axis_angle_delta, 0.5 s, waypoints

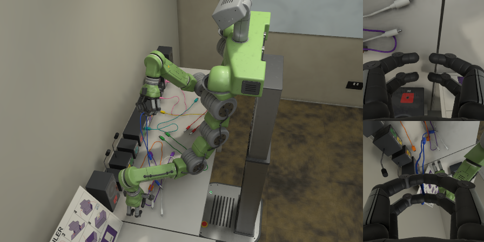R 416 164 1238, 9 49 -87, -92 37 11, 0, tips 18 -4 131, 18 5 132, -18 6 130, -18 -5 129. L 398 471 923, 0 -1 -100, -1 100 -1, 14, tips 18 15 131, 18 -15 130, -18 -15 131, -18 15 131. Base. Camera -36 1173 2249, 20 -69 -70, -97 -24 -4

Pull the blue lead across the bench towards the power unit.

right position: -0.5 -1.4 9.5; rotation: 0.69 -0.66 -0.31 15.9; thumb: 0.1 1.7 -1.4; index: 0.0 -2.7 -2.2; middle: 0.0 -2.4 -1.9; ring: 0.0 2.4 -1.8
left position: 0.0 0.0 0.0; rotation: 0.89 -0.46 0.06 0.1; gripper: 1.5; thumb: 0.0 0.0 0.0; index: 0.0 -0.1 0.0; middle: 0.0 0.0 0.0; ring: 0.0 0.1 0.0
base: 0.0 0.0 0.0
